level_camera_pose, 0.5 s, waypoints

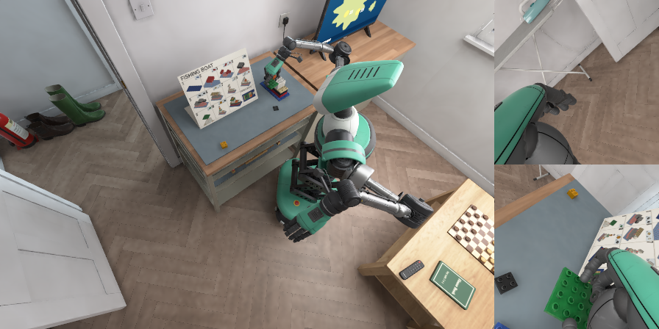R 182 911 1018, -2 100 0, -75 -2 -67, 33, tips 16 15 109, 15 80 110, 6 45 63, -10 43 56, -22 42 51. L 223 789 183, 0 100 -1, 86 0 51, 96, tips 15 12 123, 21 -106 124, 4 -106 125, -13 -107 122, -28 -104 102. Base. Camera 1054, 4 88 46, 100 -4 0
R546728504498600500425498433033t500500500i500500500m500500500r500500500l500500500 L556697296500600499586500551096t500500500i500500500m500500500r500500500l500500500 B500500500

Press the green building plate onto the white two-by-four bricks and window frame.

R562731522500600500421500438018t502515496i502486496
